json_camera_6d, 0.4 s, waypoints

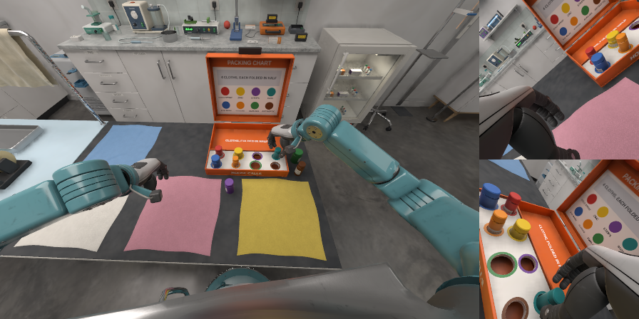R 139 -36 600, 1 61 79, -49 -69 54, 38, tips 15 19 124, 21 72 125, 4 73 126. L -233 78 474, 0 61 79, 7 79 -61, 50, tips 15 -14 124, 21 -79 125, 4 -79 125. Base. Head -8 52. Camera 524, 0 -62 -79
{"right": {"position": [0.139, -0.036, 0.600], "rotation": [-0.873, 0.389, -0.295, -0.488, -0.686, 0.540], "gripper": 0.038, "thumb": [0.015, 0.019, 0.124], "index": [0.021, 0.072, 0.125], "middle": [0.004, 0.073, 0.126]}, "left": {"position": [-0.233, 0.078, 0.474], "rotation": [0.997, -0.055, 0.048, 0.073, 0.790, -0.609], "gripper": 0.050, "thumb": [0.015, -0.014, 0.124], "index": [0.021, -0.079, 0.125], "middle": [0.004, -0.079, 0.125]}, "base": [0.000, 0.000, 0.000], "head": [-0.139, 0.907]}

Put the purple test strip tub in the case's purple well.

{"right": {"position": [0.139, -0.041, 0.594], "rotation": [-0.873, 0.389, -0.295, -0.488, -0.686, 0.539], "gripper": 0.050, "thumb": [0.015, 0.013, 0.124], "index": [0.021, 0.080, 0.125], "middle": [0.005, 0.080, 0.126]}, "left": {"position": [-0.233, 0.078, 0.474], "rotation": [0.997, -0.055, 0.048, 0.073, 0.790, -0.609], "gripper": 0.050, "thumb": [0.015, -0.015, 0.124], "index": [0.021, -0.079, 0.125], "middle": [0.004, -0.079, 0.125]}, "base": [0.000, 0.000, 0.000], "head": [-0.139, 0.907]}
